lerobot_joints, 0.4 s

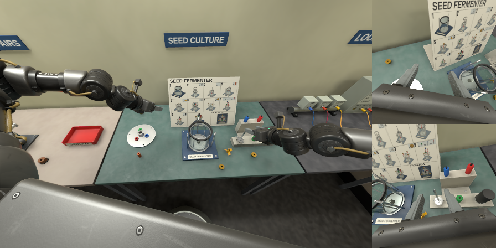R joints 93 53 -121 122 -16 -40 -71, 573 -240 185, 70 30 -64, 40 -92 0, 50. L joints 104 56 -116 123 -39 -31 -55, 577 279 245, 66 -23 -71, -33 -94 0, 75. Torso joints 793. Base. Camera 126 15 685, 63 13 -76, 20 -98 0
{"right_j1.pos": 92.9, "right_j2.pos": 53.1, "right_j3.pos": -121.0, "right_j4.pos": 121.8, "right_j5.pos": -16.1, "right_j6.pos": -40.0, "right_j7.pos": -71.5, "right_grip.pos": 45, "left_j1.pos": 104.3, "left_j2.pos": 56.0, "left_j3.pos": -116.3, "left_j4.pos": 123.2, "left_j5.pos": -38.8, "left_j6.pos": -31.2, "left_j7.pos": -54.6, "left_grip.pos": 68, "t1.pos": 792.8, "forward.pos": 0.0, "left.pos": 0.0, "turn_left.pos": 0.0}

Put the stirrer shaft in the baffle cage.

{"right_j1.pos": 89.9, "right_j2.pos": 50.9, "right_j3.pos": -120.6, "right_j4.pos": 117.7, "right_j5.pos": -13.3, "right_j6.pos": -39.1, "right_j7.pos": -73.6, "right_grip.pos": 20, "left_j1.pos": 104.3, "left_j2.pos": 56.0, "left_j3.pos": -116.3, "left_j4.pos": 123.2, "left_j5.pos": -38.7, "left_j6.pos": -31.2, "left_j7.pos": -54.6, "left_grip.pos": 68, "t1.pos": 792.8, "forward.pos": 0.0, "left.pos": 0.0, "turn_left.pos": 0.0}
